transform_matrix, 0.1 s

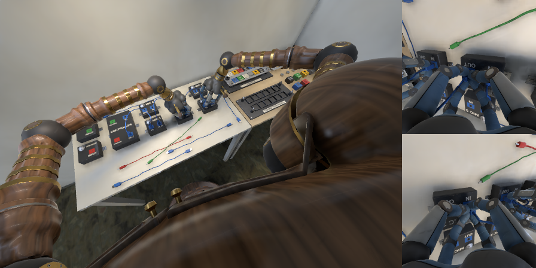R 621 -342 68, 1 40 -92, 71 65 29, 6, tips 0 -9 174, 16 -5 176, -4 16 176, -10 1 174. L 620 -187 66, 1 -41 -91, -69 66 -30, 5, tips 0 9 175, 17 4 178, -5 -16 177, -11 -1 174. Base. Camera 93 -32 759, 42 -21 -88, -46 -89 0
right matrix: -0.707 0.707 0.008 0.621 0.650 0.645 0.402 -0.342 0.279 0.289 -0.916 0.068; gripper: 0.006; thumb: 0.000 -0.009 0.174; index: 0.016 -0.005 0.176; middle: -0.004 0.016 0.176; ring: -0.010 0.001 0.174
left matrix: -0.726 -0.687 0.008 0.620 -0.630 0.661 -0.407 -0.187 0.275 -0.301 -0.913 0.066; gripper: 0.005; thumb: 0.000 0.009 0.175; index: 0.017 0.004 0.178; middle: -0.005 -0.016 0.177; ring: -0.011 -0.001 0.174
base: 0.000 0.000 0.000

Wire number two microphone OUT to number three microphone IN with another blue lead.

right matrix: -0.707 0.707 0.005 0.619 0.648 0.646 0.404 -0.341 0.282 0.289 -0.915 0.059; gripper: 0.000; thumb: 0.000 0.004 0.165; index: -0.012 0.002 0.156; middle: 0.000 -0.012 0.157; ring: 0.013 0.000 0.156
left matrix: -0.727 -0.687 0.004 0.619 -0.629 0.662 -0.408 -0.189 0.277 -0.299 -0.913 0.059; gripper: 0.000; thumb: 0.000 -0.005 0.165; index: -0.013 0.000 0.158; middle: 0.000 0.013 0.158; ring: 0.011 0.000 0.159
